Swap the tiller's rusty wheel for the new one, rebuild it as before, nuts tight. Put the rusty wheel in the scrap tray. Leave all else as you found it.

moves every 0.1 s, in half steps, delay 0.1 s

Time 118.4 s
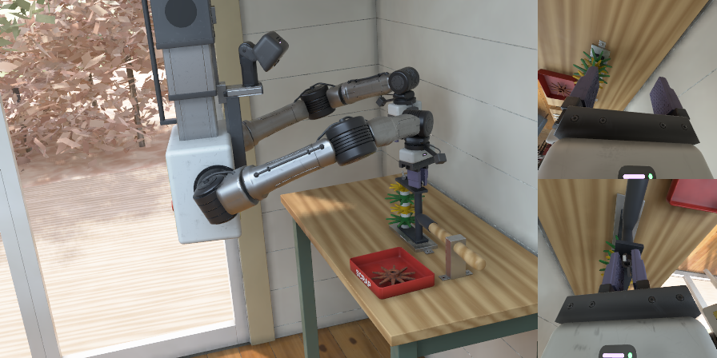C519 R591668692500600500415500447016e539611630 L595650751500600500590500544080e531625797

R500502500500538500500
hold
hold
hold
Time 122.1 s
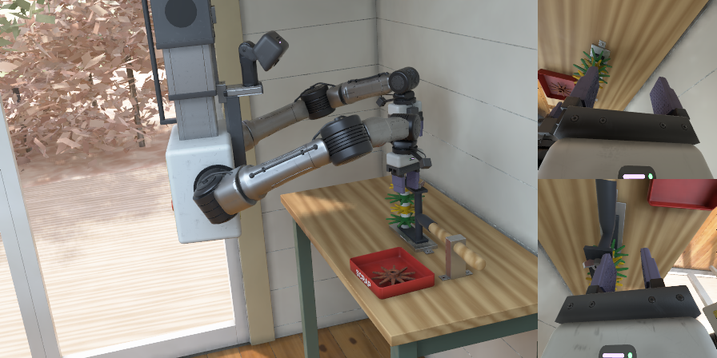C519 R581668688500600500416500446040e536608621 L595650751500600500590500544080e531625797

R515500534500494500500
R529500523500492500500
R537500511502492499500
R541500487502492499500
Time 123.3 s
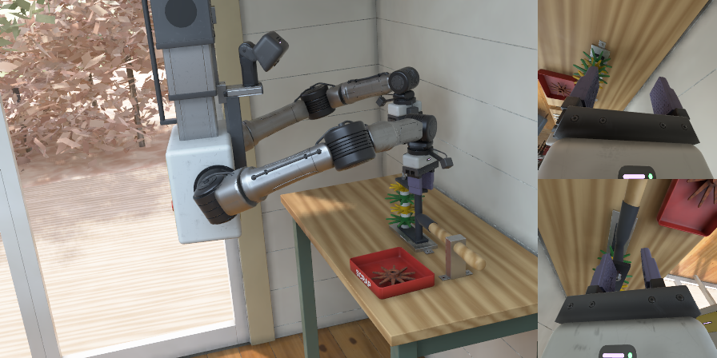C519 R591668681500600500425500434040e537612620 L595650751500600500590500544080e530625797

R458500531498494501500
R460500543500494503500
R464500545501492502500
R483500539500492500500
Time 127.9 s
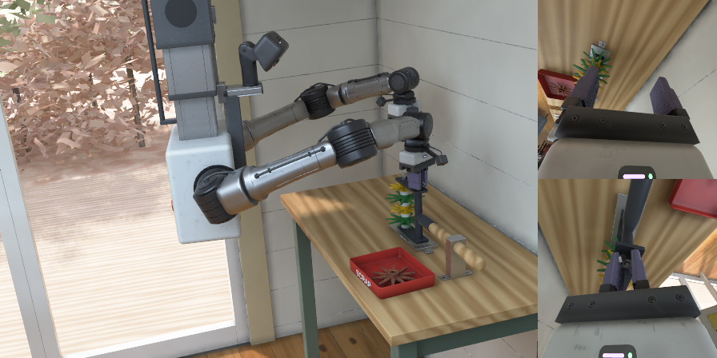C519 R591669692500600500418500443015e540612629 L595650751500600500590500544080e531625797

R500498500500582500500
R500498500500580500500e493480511
R499498498500568500500
R499498498500550500500
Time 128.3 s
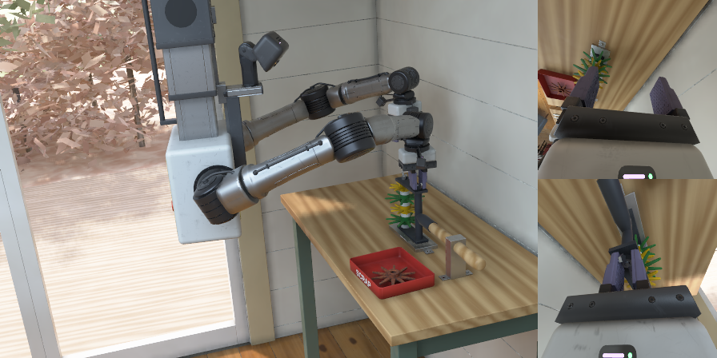C519 R592669692500600500400500499015e539609631 L595650751500600500590500544080e531625797

R499498498500530500500
hold
hold
R499498498500508500525
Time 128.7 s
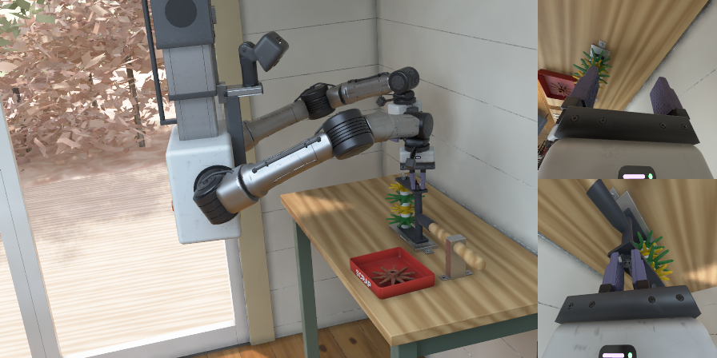C519 R592669692500600500402500520015e538608632 L595650751500600500590500544080e531625797

hold
hold
hold
hold
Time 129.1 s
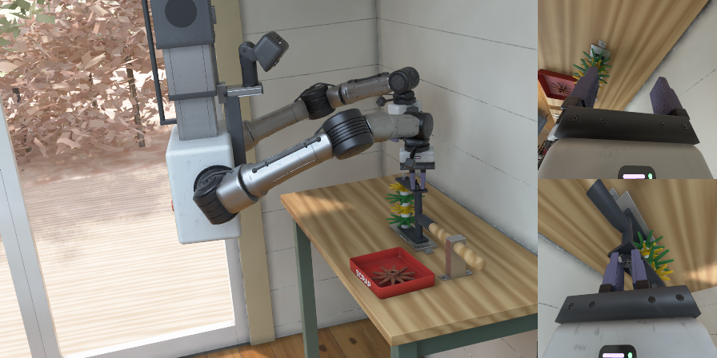C519 R592669692500600500402500521015e538608632 L595650751500600500590500544080e531625797

hold
hold
hold
R500498500
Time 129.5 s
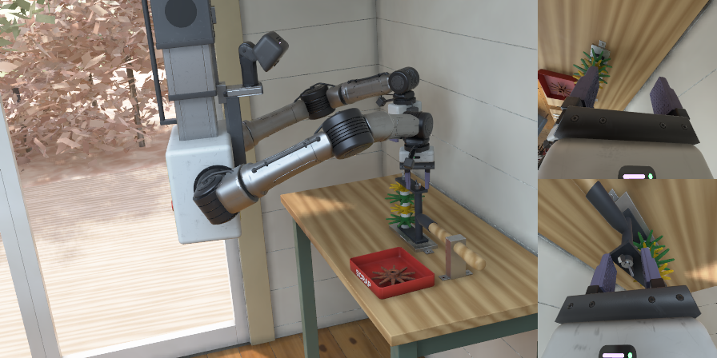C519 R591669692500600500403500523040e538607632 L595650751500600500590500544080e531625797

R499484498500496500500
R494466492500492500540
R483448475500484500500
R472438459498476501500
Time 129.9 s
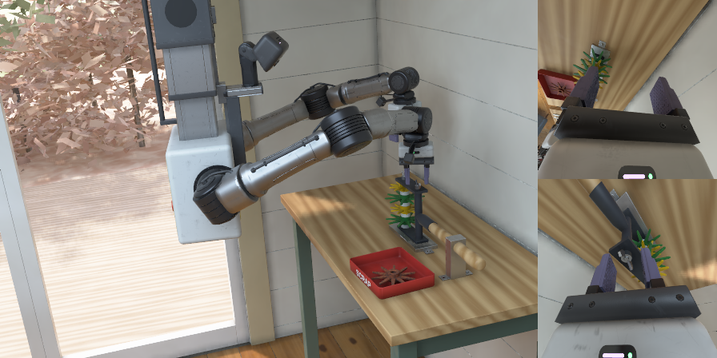C519 R590664690500600500402500519040e537606631 L595650751500600500590500544080e531625797

R463434448500470500500
R459440446500468500500e464468439
R465454454498476501500
R475468466500486503500
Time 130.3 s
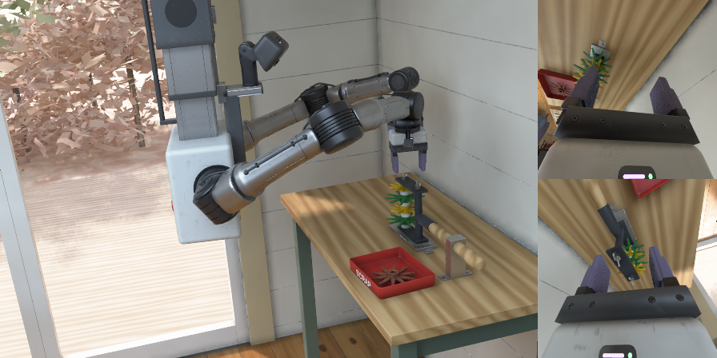C519 R582650679501600500400501497066e530599618 L595650750500600499590500544080e531625797

R488484482501492502500
R496494495500498500500
R500500500
hold
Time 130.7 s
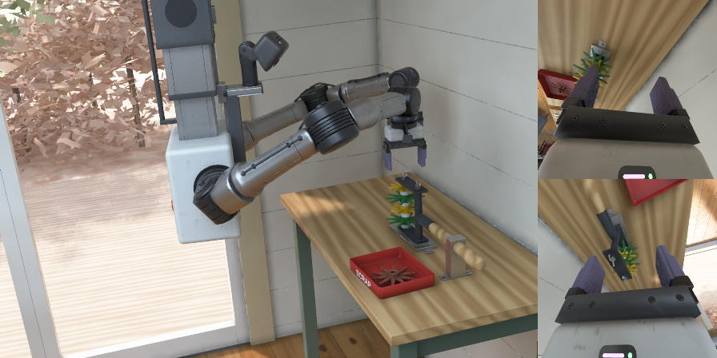C519 R580647676500600500400500492080e527597614 L595650751500600500590500544080e531625797

hold
hold
hold
hold
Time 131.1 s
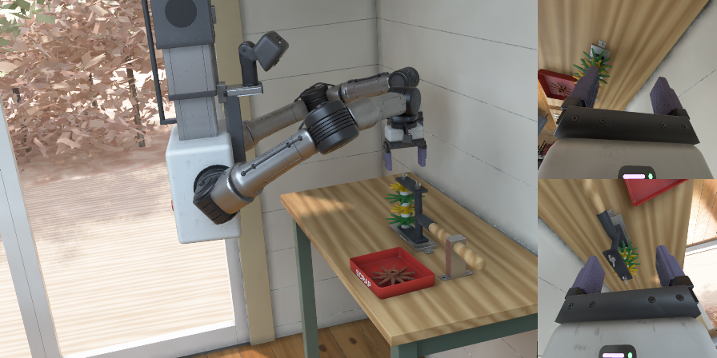C519 R580647676500600500400500493080e527597614 L595650751500600500590500544080e531625797

hold
hold
hold
hold
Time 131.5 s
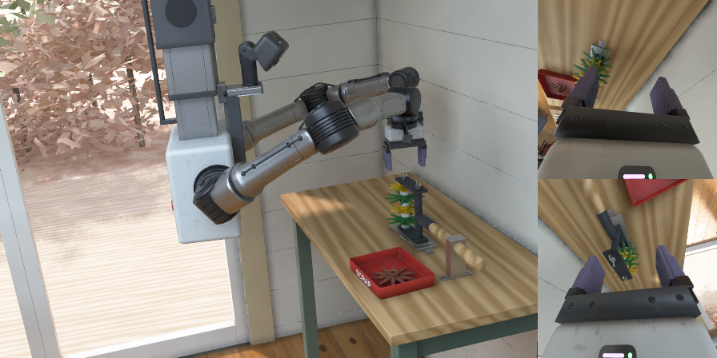C519 R580647676500600500400500493080e527597614 L595650751500600500590500544080e531625797

done
